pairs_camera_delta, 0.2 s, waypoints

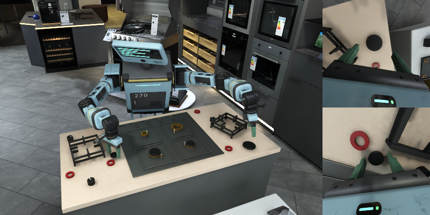R -269 263 1417, 0 87 49, -81 -29 50, 61. L 521 127 1433, 20 87 46, -11 48 -87, 95. Base. Camera 1812, 0 -87 -49

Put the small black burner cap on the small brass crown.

R: position x=+0 y=-1 z=+0 rotation rx=-0.3 ry=+0.1 rz=+0.6 grip=-29 | L: position x=-1 y=+0 z=+0 rotation rx=+0.2 ry=+0.0 rz=-0.2 | base forward=+0 left=+0 turn_left=+0.0
